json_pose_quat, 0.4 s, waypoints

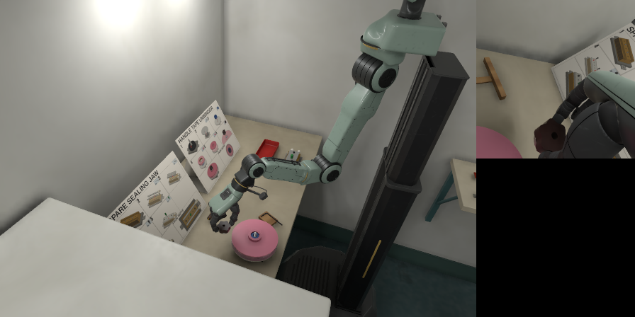R 489 381 119, 0 1 -100, 71 70 1, 27, tips 19 25 148, 21 88 150, 8 54 76, -13 51 67. Camera 220 1140 1052, 22 -76 -61, -95 -30 3
{"arm": {"position": [0.489, 0.381, 0.119], "rotation": [0.001, -0.387, -0.922, -0.005], "gripper": 0.027, "thumb": [0.019, 0.025, 0.148], "index": [0.021, 0.088, 0.150], "middle": [0.008, 0.054, 0.076], "ring": [-0.013, 0.051, 0.067]}}

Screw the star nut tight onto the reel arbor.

{"arm": {"position": [0.419, 0.365, 0.160], "rotation": [-0.004, -0.307, -0.952, -0.002], "gripper": 0.012, "thumb": [0.026, 0.060, 0.138], "index": [0.025, 0.053, 0.139]}}
